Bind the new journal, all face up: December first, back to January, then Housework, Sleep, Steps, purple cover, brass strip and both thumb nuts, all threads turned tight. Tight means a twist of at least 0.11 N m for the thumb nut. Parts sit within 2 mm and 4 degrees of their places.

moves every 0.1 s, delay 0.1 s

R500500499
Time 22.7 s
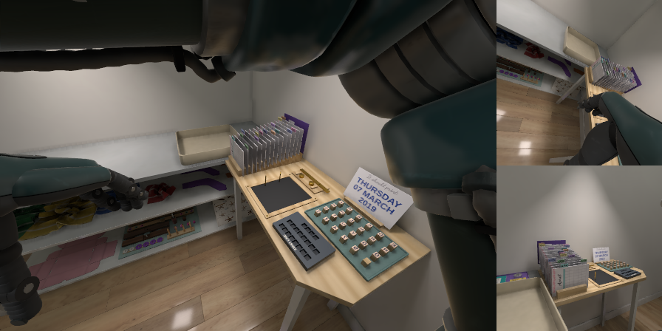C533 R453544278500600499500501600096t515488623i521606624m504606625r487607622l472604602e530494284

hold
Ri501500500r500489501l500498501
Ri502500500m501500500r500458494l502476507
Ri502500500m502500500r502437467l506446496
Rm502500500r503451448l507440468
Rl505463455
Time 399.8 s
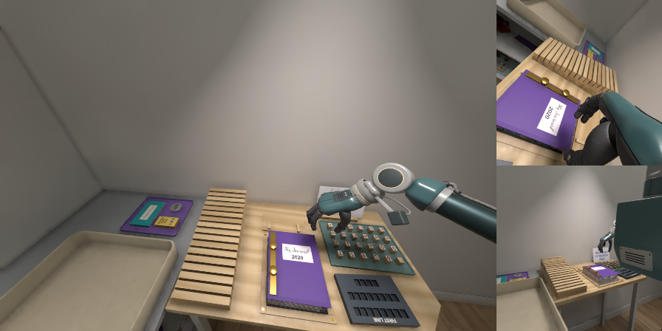C533 R558608331500600499403500526051t515514625i523579626m507579625r490541566l478539559e620561256

hold
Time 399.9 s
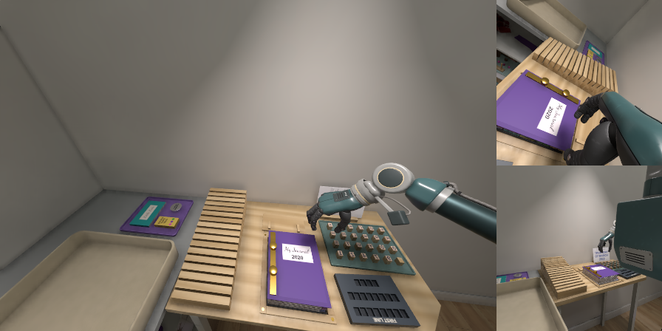C533 R558608331500600499403500526051t515514625i523579626m507579625r490541566l478539559e620561256

done
